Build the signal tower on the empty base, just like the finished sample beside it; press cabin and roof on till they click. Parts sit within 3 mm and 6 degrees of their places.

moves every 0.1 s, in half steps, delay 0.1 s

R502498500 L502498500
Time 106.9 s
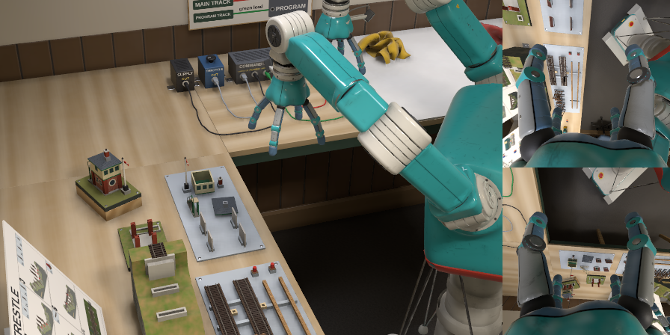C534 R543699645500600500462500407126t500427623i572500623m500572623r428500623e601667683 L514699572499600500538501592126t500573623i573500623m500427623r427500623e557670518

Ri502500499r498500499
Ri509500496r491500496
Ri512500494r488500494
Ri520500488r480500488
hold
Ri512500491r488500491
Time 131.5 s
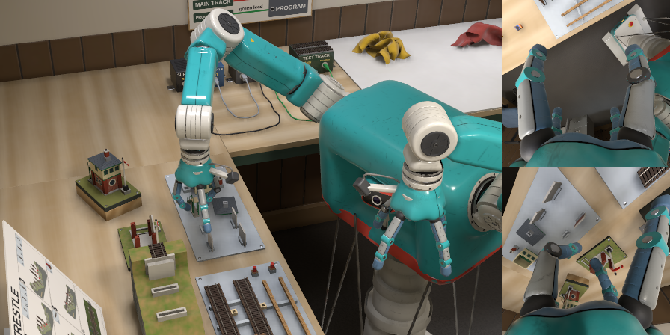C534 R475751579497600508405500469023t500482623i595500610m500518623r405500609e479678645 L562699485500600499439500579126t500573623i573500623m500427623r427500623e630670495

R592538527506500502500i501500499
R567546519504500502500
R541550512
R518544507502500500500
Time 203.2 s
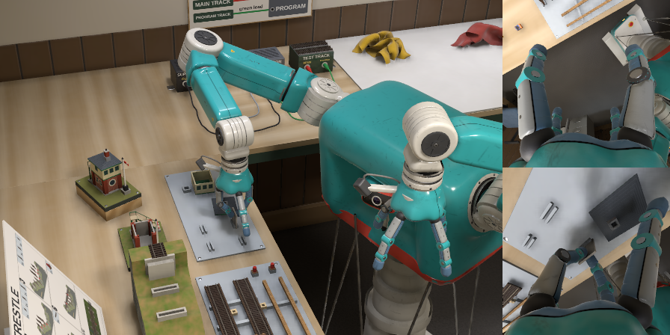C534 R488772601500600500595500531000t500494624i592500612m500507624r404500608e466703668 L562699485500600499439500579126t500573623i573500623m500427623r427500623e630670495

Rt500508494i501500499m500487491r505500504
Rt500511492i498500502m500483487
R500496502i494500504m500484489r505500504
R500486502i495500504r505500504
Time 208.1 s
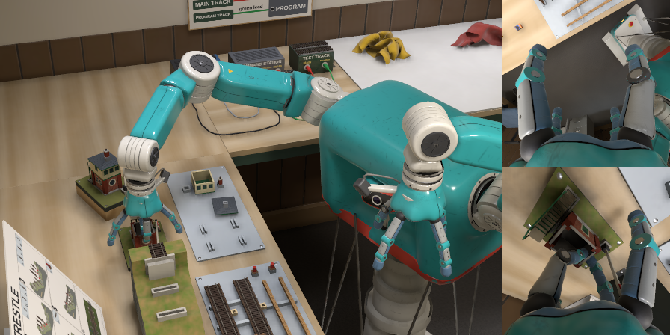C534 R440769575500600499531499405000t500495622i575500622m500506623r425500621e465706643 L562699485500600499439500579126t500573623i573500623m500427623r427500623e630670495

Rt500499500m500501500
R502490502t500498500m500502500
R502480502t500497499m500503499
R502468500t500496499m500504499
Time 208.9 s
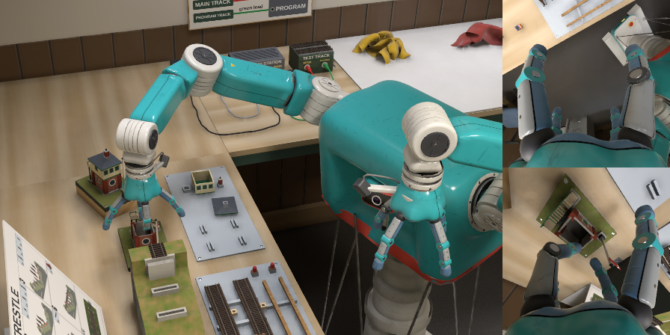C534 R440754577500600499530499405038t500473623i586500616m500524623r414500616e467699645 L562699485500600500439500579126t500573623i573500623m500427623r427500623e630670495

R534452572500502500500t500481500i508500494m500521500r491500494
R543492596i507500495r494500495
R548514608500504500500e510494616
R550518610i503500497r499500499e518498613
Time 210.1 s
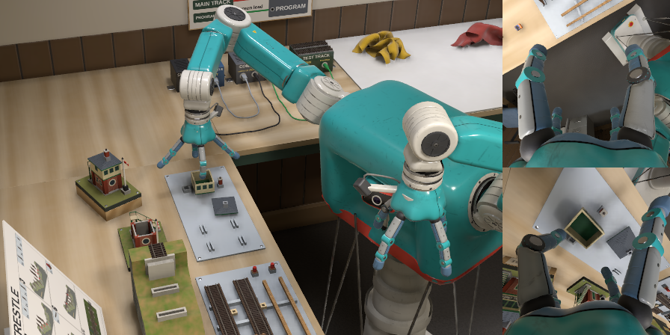C534 R467762636500600499525499403077t500455623i594500611m500545623r407500611e484703706 L562699485500600499439500579126t500573623i573500623m500427623r427500623e630670495

R507540518
R502530508502500500500
R502514502
hold
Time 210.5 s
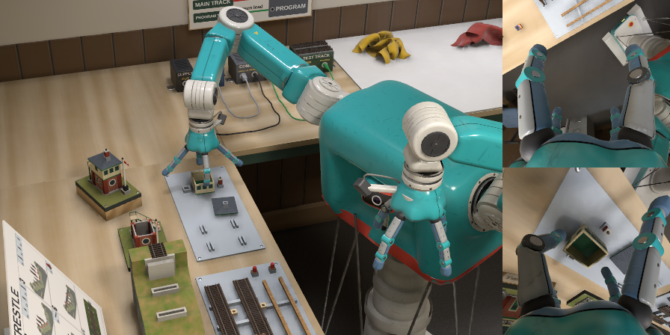C534 R468769638500600500525500403077t500455623i594500611m500545623r407500611e485705708 L562699485500600499439500579126t500573623i573500623m500427623r427500623e630670495

hold
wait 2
R500510500t500505500i502500498m500495500r497500497
R500520498
R500520498t500505500m500495500
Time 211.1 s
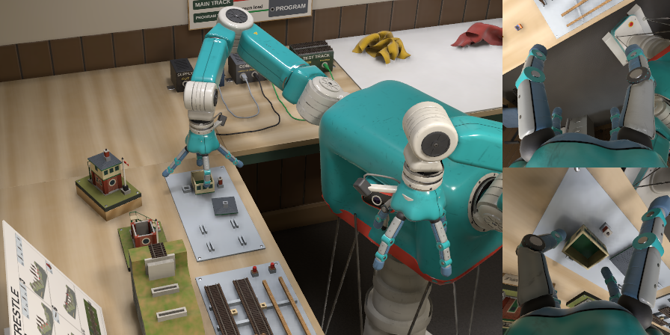C534 R468771638500600500524500403073t500457623i593500611m500543623r407500611e484705707 L562699485500600499439500579126t500573623i573500623m500427623r427500623e630670495

R500516500t500505500i503500497m500495500
Rt500505500m500495500
Rt500505500m500495500
R500498500t500505500m500495500
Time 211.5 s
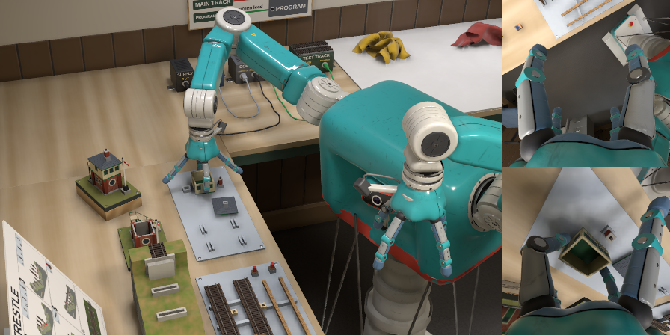C534 R468774638500600500524500403062t500463623i593500611m500538623r407500612e483705707 L562699485500600499439500579126t500573623i573500623m500427623r427500623e630670495

Rt500505500m500494500
Rt500505500m500494500
Rt500505499i503500497m500493498
Rt500514495i501500499m500479493r499500499
Rt500523490i498500501m500468485r501500501
R500494500t500525489i496500503m500465483r504500503
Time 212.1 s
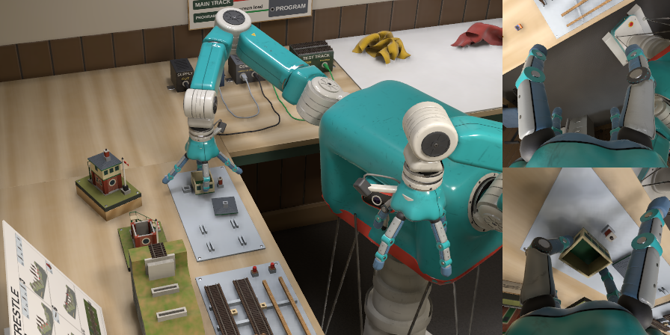C534 R467774637500600500524500403053t500467623i592500612m500534623r408500612e483705706 L562699485500600499439500579126t500573623i573500623m500427623r427500623e630670495

R500478498i496500503m500464483r505500503
R495462490i497500502r505500503
R482454465500498500500r506500504
R467452438r506500503e465472442
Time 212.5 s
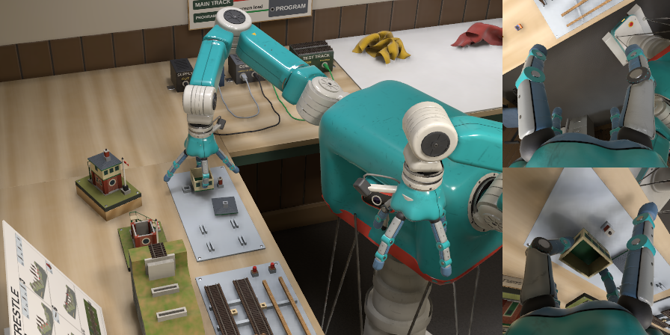C534 R466769636500600500525500403052t500468623i585500618m500533623r414500616e482704704 L562699485500600499439500579126t500573623i573500623m500427623r427500623e630670495

R455460414500498500500
R451470402500498500500i502500499r506500503
R449476397500496500500r505500503
R447478399
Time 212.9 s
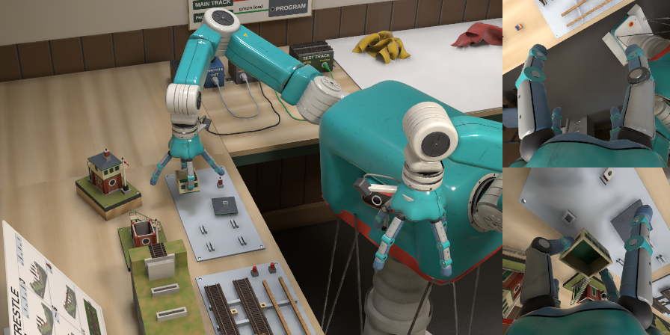C534 R457762617500600501527500404052t500468623i583500619m500533623r420500620e472698683 L562699485500600499439500579126t500573623i573500623m500427623r427500623e630670495

R447478399498496502500
R449478401e478496395
R453480408500498500500e487498399
R460482420500498500500e493504410
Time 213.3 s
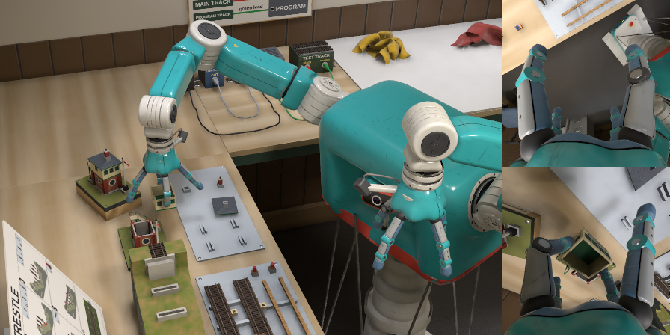C534 R445758595500600501529500404052t500468623i585500618m500533623r423500622e467697661 L562699485500600499439500579126t500573623i573500623m500427623r427500623e630670495

R467494436e496512426
R473504451e499512444
R485512473
R493516488
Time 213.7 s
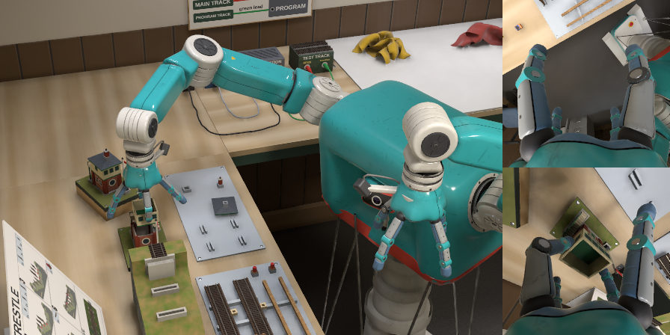C534 R438757582501600501530500405052t500468623i585500618m500533623r423500622e466700648 L562699485500600499439500579126t500573623i573500623m500427623r427500623e630670495

hold
R502502500
hold
hold
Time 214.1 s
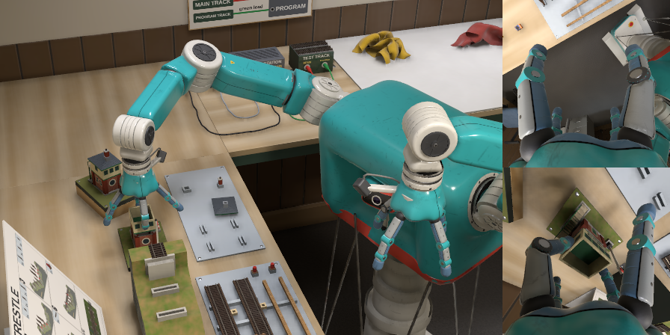C534 R438760581500600500530500405052t500468623i585500618m500533623r423500622e466701647 L562699485500600499439500579126t500573623i573500623m500427623r427500623e630670495

R500496502
hold
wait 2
R502498502
R500502504
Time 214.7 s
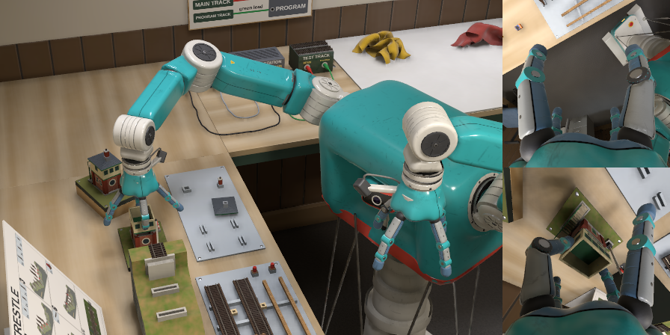C534 R438760581500600500530500405052t500468623i585500618m500533623r423500622e466701647 L562699485500600499439500579126t500573623i573500623m500427623r427500623e630670495

R500504504498500502500
R500504504
R502504502
R502504500
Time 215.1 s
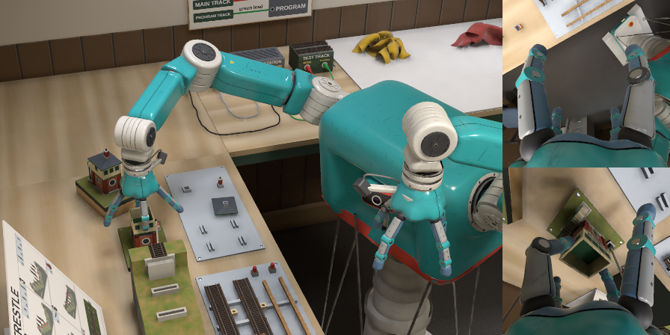C534 R438761581499600500530500404052t500468623i585500618m500533623r423500622e466701648 L562699485500600499439500579126t500573623i573500623m500427623r427500623e630670495

R502504500
hold
R502500502
hold
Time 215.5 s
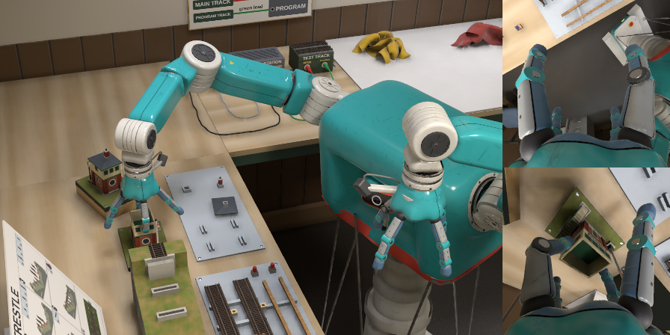C534 R438762581499600500530500405052t500468623i585500618m500533623r423500622e466702648 L562699485500600499439500579126t500573623i573500623m500427623r427500623e630670495

hold
hold
R500502502
R500508502
R500512502
